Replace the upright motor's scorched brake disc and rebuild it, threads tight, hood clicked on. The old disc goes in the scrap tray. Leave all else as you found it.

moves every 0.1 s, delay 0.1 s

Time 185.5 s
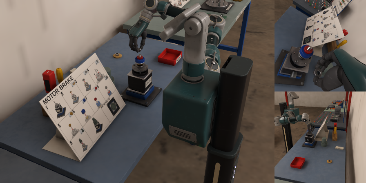C535 R500709638501600500425500434018t515529624i524563626m506562625r490543556l478542551e587672620

R497544532501518501500i499490497
R498544532501518500500
R498545532501518500500e492504502
R497545532501517500500e487502503
R497544528501515501500
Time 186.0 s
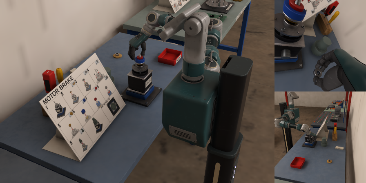C535 R499733656501600499408500462018t516529624i524563626m506562625r490543556l478542551e585676621

R498543521500512501500
R499536512501508500500
R499525503501503500500
R500512499
Rt501513496i498491497m500494497
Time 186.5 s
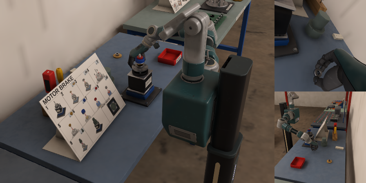C535 R498753666501600500402501479018t516529624i525563626m506562625r490543556l478542551e579679622

Rt500511497i498493498m500495498
hold
Rm500496498
hold
R500498498
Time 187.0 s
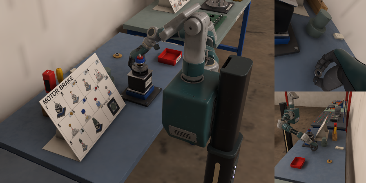C535 R498754666500600500402500479019t515529624i524563626m506562625r490543556l478542551e578680622

R500498497
hold
R500499498
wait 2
R500500499
R501502499
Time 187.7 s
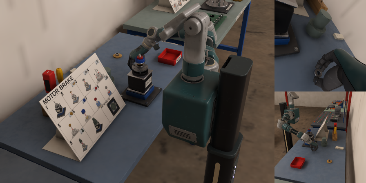C535 R498754666500600500402500479019t515529624i524563626m506562625r490543556l478542551e579680622

R501504498
R500504498
R500504498
R500504499
R501504499
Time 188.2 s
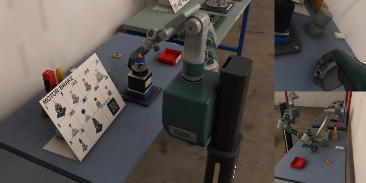C535 R497757666500600500402500479019t515529624i524563626m506562625r490543556l478542551e578680622

R501504499
R501505498
R500505498
R500499498
Rt502513497i499492498
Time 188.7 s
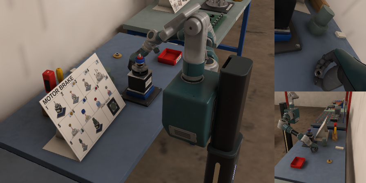C535 R498759666500600500402500479018t515529624i524562626m506562625r490543556l478542551e577681622

hold
Rm500495498
Ri498492497
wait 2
Rt501506498i500496499m500498499
Rt500499500i501500500m500501500
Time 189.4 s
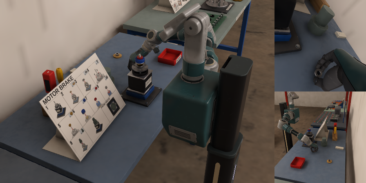C535 R498759666500600500402500479019t515529624i523562625m506562625r490543556l478542551e577681622

Ri500501500
Rt500499500i500502500m500502500
Rt500498500i500502500m500502500
Rt500497500i500503500m500504500
Rt500492500i500510500m500509500r500499502l500500502
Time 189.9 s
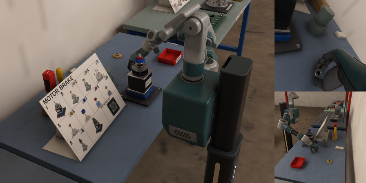C535 R498759666500600500402500479024t515526624i524565626m506565625r490543556l478542551e577681622

Rt500487500i500515500m500514500r500498506l501498505
Rt500486500i500515500m500515500r500498504l500499503
Rt500491500r500497504l501498505
Rr500498504
hold
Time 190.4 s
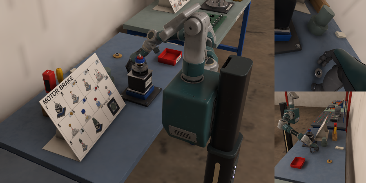C535 R498759666500600500402500479057t514511624i524582626m506583625r490540562l479540557e577681622

Rl500500502
Rr500501502
R501493495
R501484489500499500500
R502472481500498500500
R502461474500497500500
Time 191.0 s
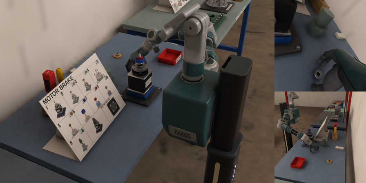C535 R498756664500600500402500478058t514510624i524583626m506583625r490540566l479539559e579680622

R503455469500497500500
R503453468500497500500
R502453468500496500500
R502452468500496500500
R502452467499496500500
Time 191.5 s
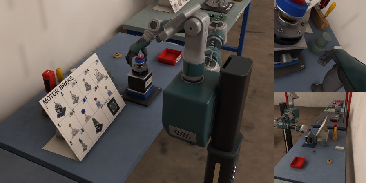C535 R499734650500600501404500473058t514510624i524583626m506583625r490540566l479539559e592678619

R503452467499496500500
R503453467499496499500
R503454467500496499500
R502460464500496500500
R503467459500495500500
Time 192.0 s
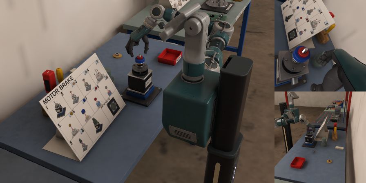C535 R499709633500600500406500466058t514510624i524583626m506583625r490540566l479539559e596678617

R503478461499496500500
R502488469499497500500
R501496481500498500500
hold
R501499497
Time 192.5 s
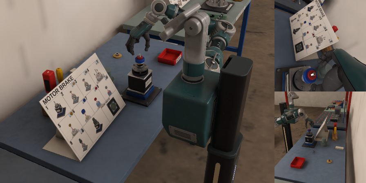C535 R500699617500600500408500460058t514510624i524583626m506583625r490540566l479539559e597677616

hold
hold
R501504499
R502511500
R503517501
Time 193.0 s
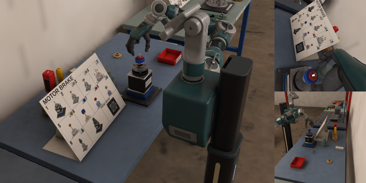C535 R500700616500600500408500460058t514510624i524583626m506583625r490540566l479539559e597677616

R502519500
R501518498
R500516498
R500511499
R500505499500500500500
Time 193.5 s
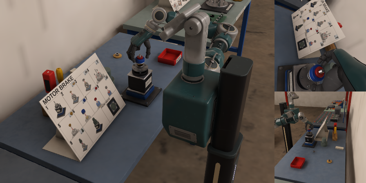C535 R501709617500600500408500460058t514510624i524583626m506583625r490540566l479539559e600680615

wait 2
Rt501501500i499500500
Rt501507500i499494500m500494500
Rt500512500i500488500m500489500
Rt500512500i500488500m500488500
Rt500503500i500498500m500499500
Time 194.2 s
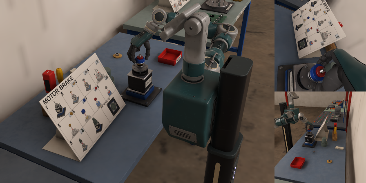C535 R501710617500600500408500460046t515516624i524577626m506578625r490540566l479539559e600680615

Rt501511498i499495499m500498499r500500498l500500498
Rt502524494i499490497m500492497r500500497
Rt503529491i498486496m500488496l501500497
Rt502527492i498485496m500488496r500500497
Rt503529491i498482496m500485496r500500497l501501498
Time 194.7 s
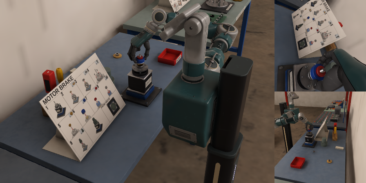C535 R501710617500600500408500460038t515522624i524575625m506574624r490540563l479539557e600680615

Rl501500498
Rt502529491r500500497l500500498
Rl500500498
hold
R500494499r500501498l500501498
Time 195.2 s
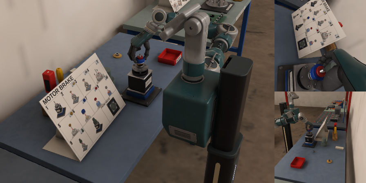C535 R501710617500600500408500460038t515521624i524574625m506574625r490540559l479540554e600680615

R500485499
R501478498
R501475498r499501499l500501499
R501475499
R501475499
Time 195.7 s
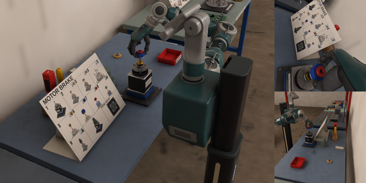C535 R501701617500600500408500460038t515521624i524574625m506574625r490541557l478541552e599678616

R506480508500502500500r500502499
R512489521500505500500
R517507529500508500500
R518526531500508500500
R517538529500508500500
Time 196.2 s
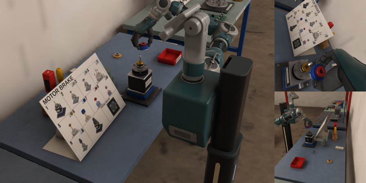C535 R506698626500600500405500468038t515521624i524574625m506574625r490543556l478542551e600679615

R515543527500507500500
R514544525500507500500
R514544524500507500500e512510492
R515544525501507500500e509509493
R514544525501506500500
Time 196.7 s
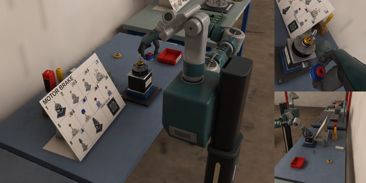C535 R514721641500600499402500480038t515521624i524574625m506574625r490543556l478542551e608684611

R514543525501506500500
R514544524500507500500
R513544522500506500500
R510543518501505500500
R506537511501503500500
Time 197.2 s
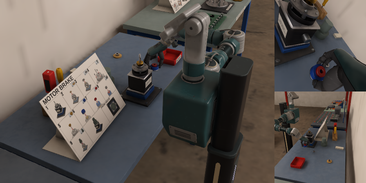C535 R522745654500600499400500491038t515521624i524574625m506574625r490543556l478542551e610685610

R503527503
R501515500
R500505498
R500500498
hold
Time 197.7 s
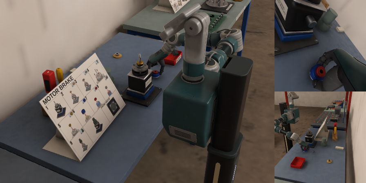C535 R523756656500600500400500493038t515521624i524574625m506574625r490543556l478542551e608685611

hold
R500500499
R500502499
R500504498
R500504498
R500504498
R500504499
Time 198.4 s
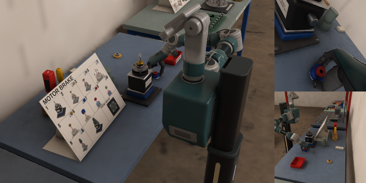C535 R523758656500600500400500493038t515521624i524574625m506574625r490543556l478542551e607684611

R500504499
R501498499
R501498499
hold
hold
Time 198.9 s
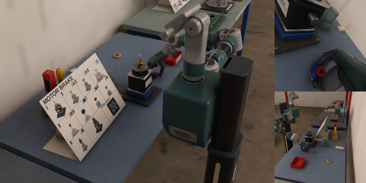C535 R523758656500600500400500493038t515521624i524574625m506574625r490543556l478542551e607684611

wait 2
Rt502517496i499491498m500492498
Rt500502500i500499500m500499500
Rt500499500i500501500m500501500
Rt500499500i500502500m500502500
Rt500499500i500502500m500502500
Rt500498500i500502500m500502500
Rt500491500i500507500m500507500r500499502l500499501
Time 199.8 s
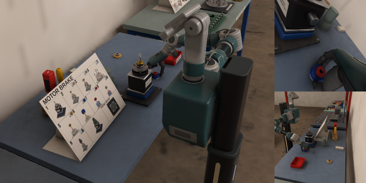C535 R523758656500600500400500493043t515518624i524577625m506576625r490543556l478542551e607684611

Rm500507500r500498506l500500503
Rt500494500i499504500r500499504l500499503
Rl501497504
R501494499r500498504l501498504
R501484498
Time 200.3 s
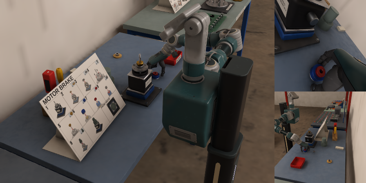C535 R523758656500600500400500493058t515510624i524583625m506583625r490541561l478539556e607684611

R499471495
R495458488500498500500r500500502l500500502
R491451482500496500500t500501500
R487451476500494500500
R486452473500493500500r500501501
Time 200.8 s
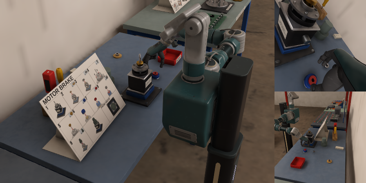C535 R520739651500600500401500489058t515510624i524583625m506583625r490540565l478539559e610685609

R485452471500493500500
R485452471500493500500
R485452471500493500500
R485452471500493500500
R485452471500493500500
